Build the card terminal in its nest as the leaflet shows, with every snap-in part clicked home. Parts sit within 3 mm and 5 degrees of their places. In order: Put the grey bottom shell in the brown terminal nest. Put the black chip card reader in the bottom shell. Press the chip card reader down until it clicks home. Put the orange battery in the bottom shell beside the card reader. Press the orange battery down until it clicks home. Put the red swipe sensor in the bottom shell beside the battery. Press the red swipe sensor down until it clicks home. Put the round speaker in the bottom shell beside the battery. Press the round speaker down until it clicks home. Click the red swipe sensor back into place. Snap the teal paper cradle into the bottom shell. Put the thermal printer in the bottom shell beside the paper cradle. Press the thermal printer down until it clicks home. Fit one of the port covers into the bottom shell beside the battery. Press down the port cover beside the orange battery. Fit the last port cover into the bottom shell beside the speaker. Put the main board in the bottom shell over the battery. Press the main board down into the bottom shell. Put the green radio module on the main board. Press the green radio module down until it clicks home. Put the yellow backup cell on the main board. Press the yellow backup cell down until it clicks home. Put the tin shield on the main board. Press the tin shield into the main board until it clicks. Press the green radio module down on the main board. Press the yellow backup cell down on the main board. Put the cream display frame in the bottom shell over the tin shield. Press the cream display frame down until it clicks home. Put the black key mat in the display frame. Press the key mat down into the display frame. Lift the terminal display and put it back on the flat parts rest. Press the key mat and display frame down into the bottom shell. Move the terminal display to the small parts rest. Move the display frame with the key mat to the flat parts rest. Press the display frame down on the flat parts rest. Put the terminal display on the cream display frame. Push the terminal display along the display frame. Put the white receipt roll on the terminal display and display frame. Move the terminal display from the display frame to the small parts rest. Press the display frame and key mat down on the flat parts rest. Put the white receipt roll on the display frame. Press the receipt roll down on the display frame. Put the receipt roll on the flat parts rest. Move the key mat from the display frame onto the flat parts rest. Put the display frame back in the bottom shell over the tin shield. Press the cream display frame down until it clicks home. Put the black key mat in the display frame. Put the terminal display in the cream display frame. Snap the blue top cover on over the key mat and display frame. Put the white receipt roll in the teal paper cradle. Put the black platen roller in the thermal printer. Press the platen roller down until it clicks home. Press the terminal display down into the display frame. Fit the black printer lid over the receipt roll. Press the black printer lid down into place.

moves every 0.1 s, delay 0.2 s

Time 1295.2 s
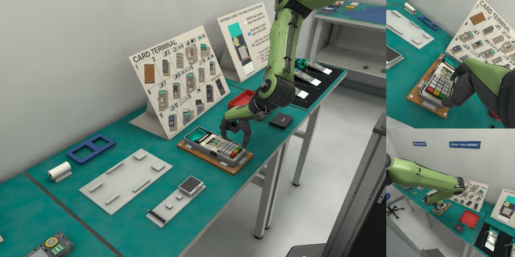C535 R532639434500600499422500562034t515513625i515581625m506544574r490541566e572547478

Ri500502500
hold
hold
R500501500
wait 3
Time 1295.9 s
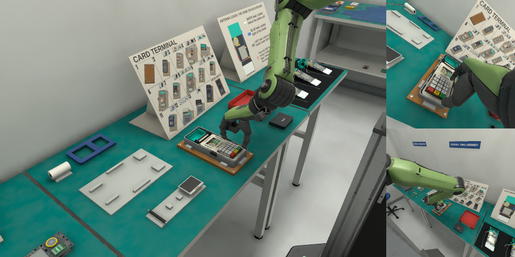C535 R532640434500600499422500562036t515512625i515582626m506544575r490541566e572548478

R501501500e498501501
R501505500
R500507500e499507500
R500505500
hold
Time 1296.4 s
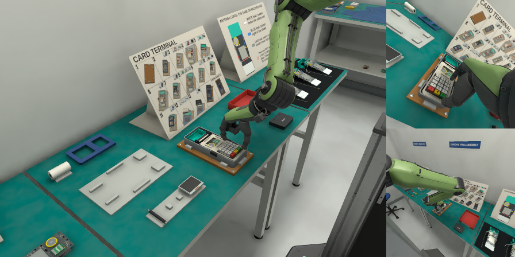C535 R532641434500600499422500562036t515512625i515582626m506544575r490541566e572549478

hold
hold
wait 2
R500502499
R500503499e500503500
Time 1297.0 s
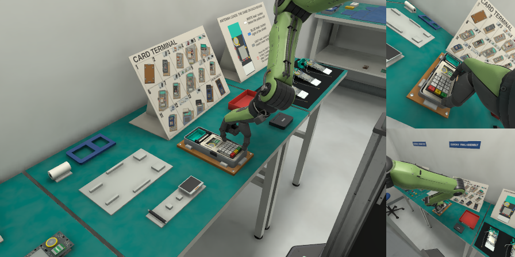C535 R532642434500600500422500562036t515512625i515582626m506544575r490541566e572550478

R500503500
hold
R500500500
hold
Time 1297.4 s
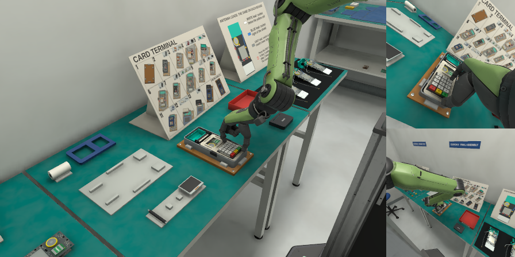C535 R532643434500600499422500562035t515512625i515581625m506544575r490541566e572551478

hold
Rt499499500
hold
hold
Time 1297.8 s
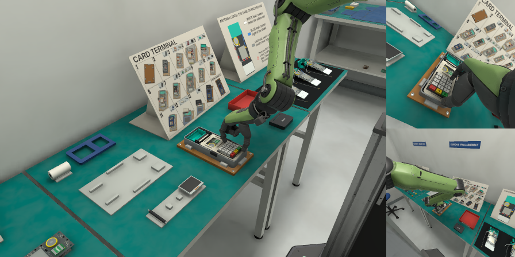C535 R532643434500600499422500562035t515512625i515582626m506544575r490541566e572551478

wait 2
Rt499498500
hold
Rt499498499
hold
R499499500t501500500
Rt501504501i500497500
Rt501506501i500495500
Rt500505500
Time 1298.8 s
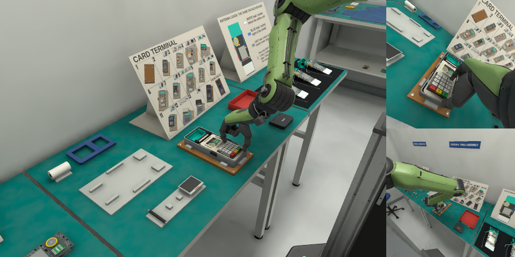C535 R532643434500600500422500562037t514510624i515581625m506544575r490541566e572551478

Rt500504500i500496500
Rt500502500m500500499
Rt501506499i501492499m500500498r500500499
Rt501511498i501488498m500500497r500500497
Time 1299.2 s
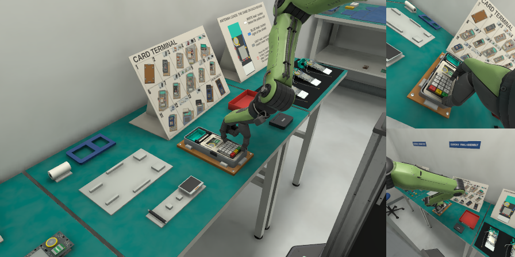C535 R532642434500600500421500562031t515514625i515578626m506544575r490541566e571551478

Rt500512498i501487498m500500497
Rt500514498i501486498m500500497r500500497
Rt501514498m500500497r500500497
Rm500500497
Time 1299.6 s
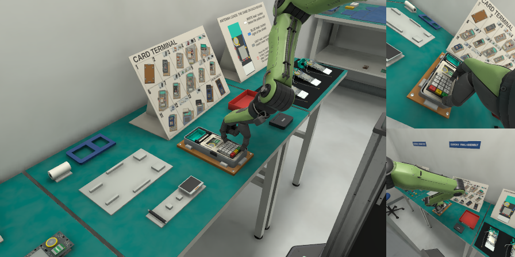C535 R532643434500600500421500562030t515515624i515576625m506544572r490541563e571551478

Rm500500497r500500497
hold
Rm500500497r500501497
hold
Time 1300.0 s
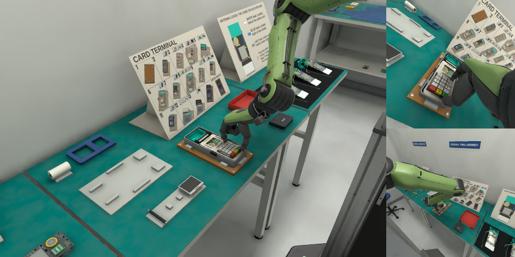C535 R532643434500600500421500562030t515515624i515576625m506544568r490541560e571551478

Rm500500497r500501498
hold
R500500500
Rm500501499r500501499
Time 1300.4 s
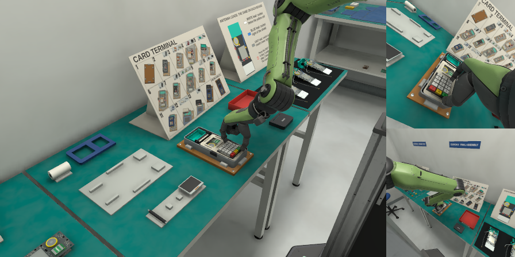C535 R532643434500600500421500562030t515515624i515576625m506544564r490542557e571551478

hold
hold
R500500501
hold
R500500501
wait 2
R499500501
hold
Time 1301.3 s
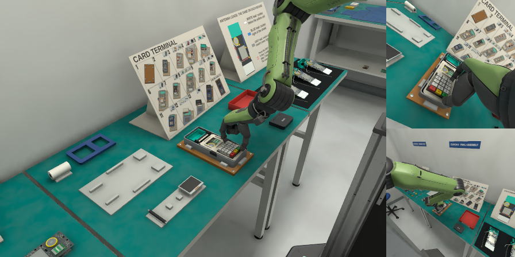C535 R531643434499600500421500562030t515515624i515576625m506545563r490543555e571550478

R499500501500500500500
hold
hold
R499500501
hold
hold
R499500501
hold
hold
R498500501
hold
R498500501500500500500
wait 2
R498500502
hold
R498500502
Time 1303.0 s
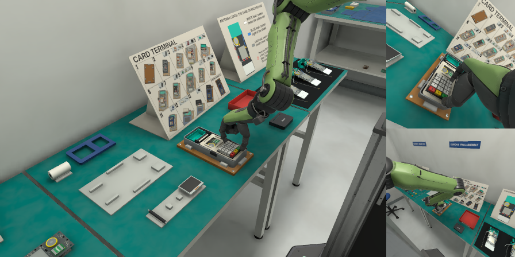C535 R531643434499600499421500562031t515513624i515574625m506545563r490543555e571550478

hold
hold
R501500499
R503499498
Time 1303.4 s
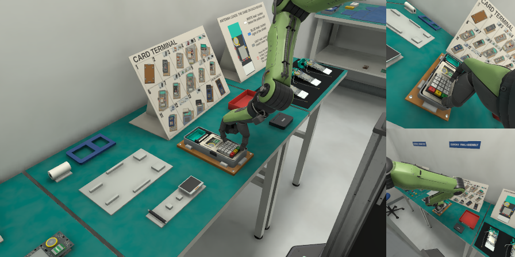C535 R531643435499600499421500562031t515513624i515574625m506545563r490543555e570549478

hold
hold
R501500499
hold
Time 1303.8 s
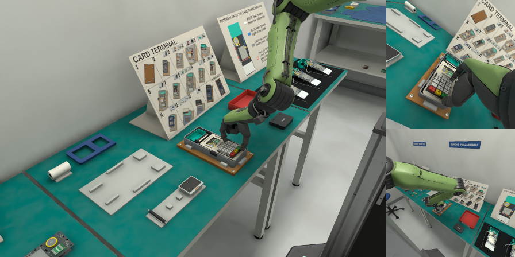C535 R531642434499600499421500562031t515514624i515575625m506545563r490543555e571550478

R500500499500500500500
R500498499
R500496500e501497500
R501496500
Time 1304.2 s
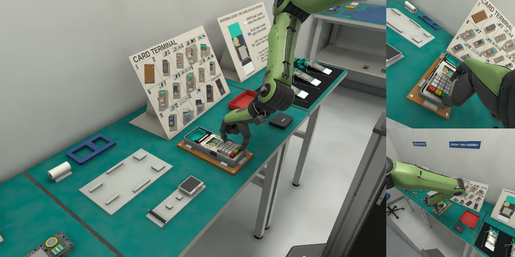C535 R531642434499600499421500562030t515514624i515575625m506545563r490543555e571550478

hold
hold
R500500500
hold
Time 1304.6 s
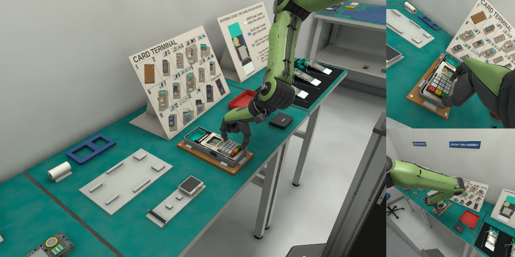C535 R532641434500600499421500562030t515514624i515575625m506545563r490543555e571549478

hold
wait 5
R500499500
R500493500e500494500
R500486499e501486500
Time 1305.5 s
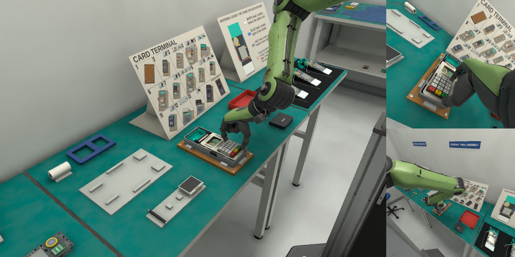C535 R532641434500600499421500562030t515514624i515575625m506545563r490543555e571549478

R500481499t500514499e501481500
R500483500e501483500
R500489500
hold
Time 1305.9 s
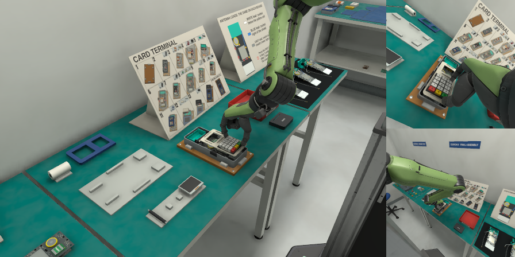C535 R532636434500600499421500562030t515514624i515575625m506545563r490543555e571544478

hold
hold
Rt501513498i502489498
hold
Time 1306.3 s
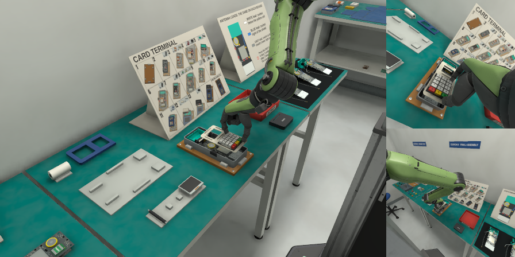C535 R531634434499600499421500562030t515514625i515575625m506545563r490543555e571542478

R500496500t500514498e501497500
R500490500t501514498i501487498e501490500
R500481500e499481500
R500475500e497475501
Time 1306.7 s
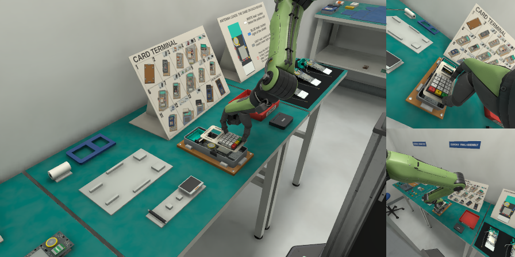C535 R532633434499600500421500562030t515515624i516576625m506545563r490543555e571541478

R500471500e496472501
R500473500e497473501
R500477500e501478500
R499485500e505486499
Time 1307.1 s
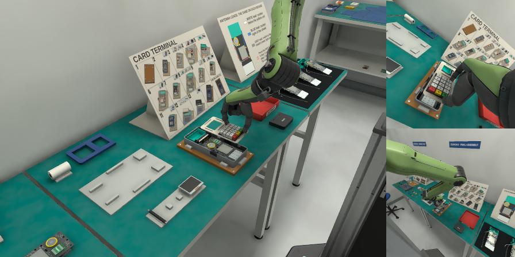C535 R532624434499600500421500562030t514515624i515576625m506545563r490543555e570532478

hold
hold
hold
hold
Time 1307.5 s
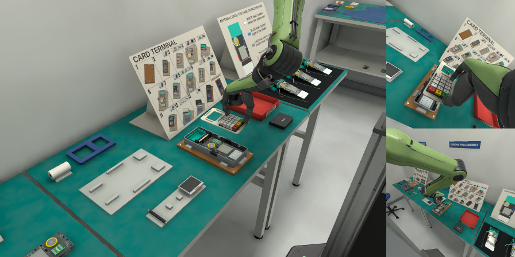C535 R531617434500600500421500562030t514515624i515576625m506545563r490543555e571525478

hold
R492502500500500501500
R481506500501501502500
R468509499502501504500
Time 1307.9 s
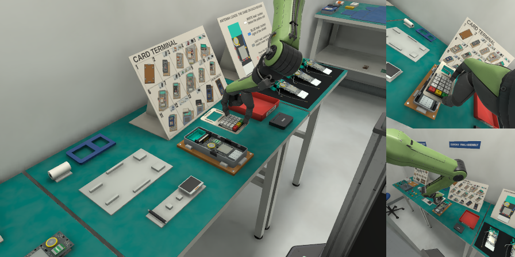C535 R531618434500600500421500562030t514515624i515576625m506545563r490543555e571525478

R458510498502501505500
R452509497502500505500t503514498
R452508497502500504500
R452508497502501504500
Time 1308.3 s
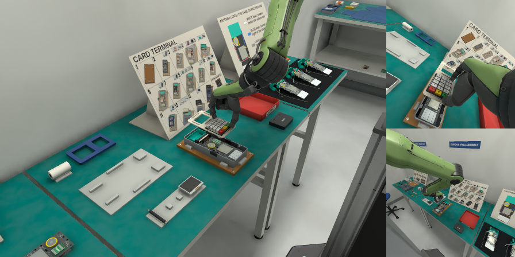C535 R519621434495600501422495563030t514515624i515576625m506545563r490543555e570531474

R452509495
R453513493501501501500
R456518492500501499500
R461523490499501497500t500514498
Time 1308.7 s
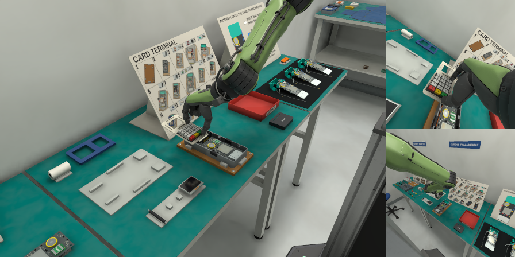C535 R499626432491599504423490563030t516515624i515576625m506545563r490543555e566541464

R466526488498500496500
R473528488497499496500
R479527490497498496500
R486522493498498497500
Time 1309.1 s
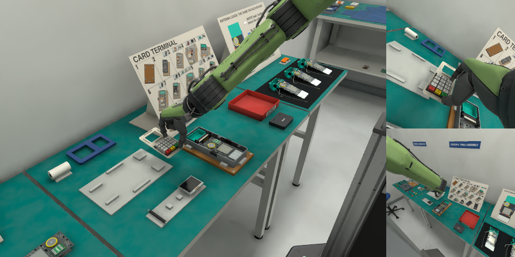C535 R483636427495600503423494564030t516515624i515576625m506545563r490543555e560552447

R491515496498498498500
R496507498
hold
R500499501
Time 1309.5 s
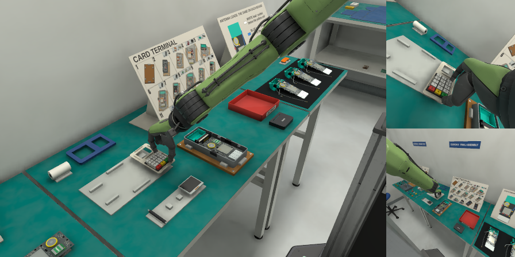C535 R477645423500600500422500562030t516515624i515576625m506545563r490543555e555556433

hold
hold
hold
hold
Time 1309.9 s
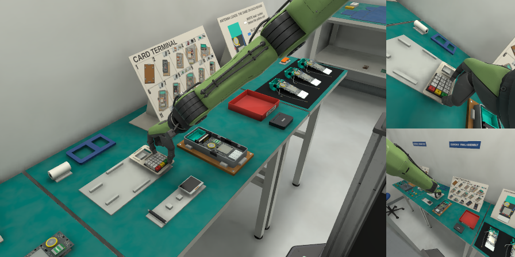C535 R477646423500600499421500562030t516515624i515576625m506545563r490543555e555556432

R500500500
R500501500
R500503499e500503500
R501503499
R501503500
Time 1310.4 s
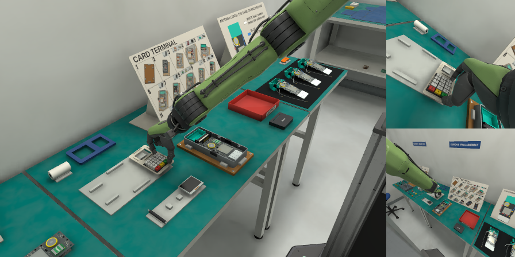C535 R477646423500600499421501562030t516515624i515576625m506545563r490543555e555556432

hold
R500501500
hold
hold
